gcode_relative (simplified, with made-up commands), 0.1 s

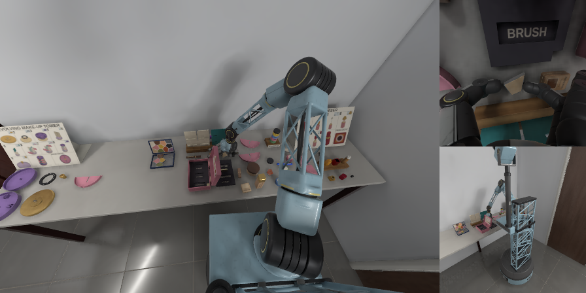R 657 126 812, 5 15 -99, 4 99 15, 40, tips 0 -33 158, 30 123 159, 0 30 160, -30 121 160. Base. Camera 16 200 1705, 63 -3 -78, -5 -100 0

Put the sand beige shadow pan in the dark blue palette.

G91 G1 X1.0 Y0.2 Z-1.0 A0.0 B0.0 C0.0 S39.7
